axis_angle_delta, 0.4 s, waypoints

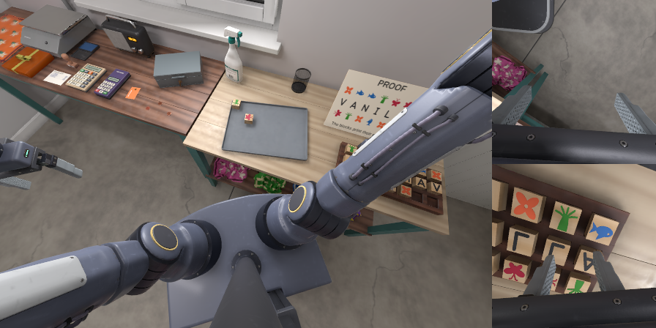R 205 -526 80, 0 0 -100, 22 98 0, 49. L 289 411 295, 0 0 -100, 0 100 0, 110. Base. Head -14 66. Camera 29 -15 709, 40 -10 -91, -25 -97 0

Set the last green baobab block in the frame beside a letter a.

right position: 11.0 9.8 -0.1; rotation: -0.01 -0.01 1.00 18.2
left rotation: -0.93 -0.36 -0.01 0.1
base: 0.0 0.0 0.0
